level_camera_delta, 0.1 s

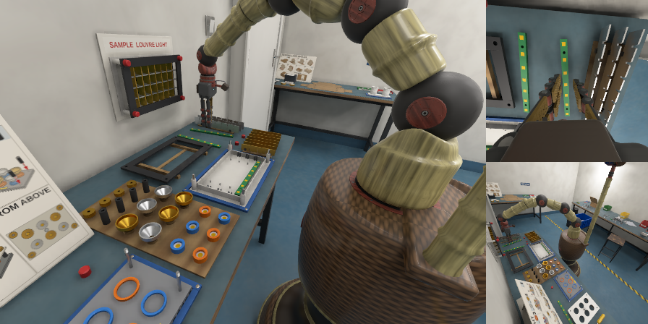R -137 355 966, 1 100 -1, 25 0 97, 26. Base. Camera 412, 4 50 86, 100 -7 0

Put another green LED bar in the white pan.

R500510499500500501500 B500500500
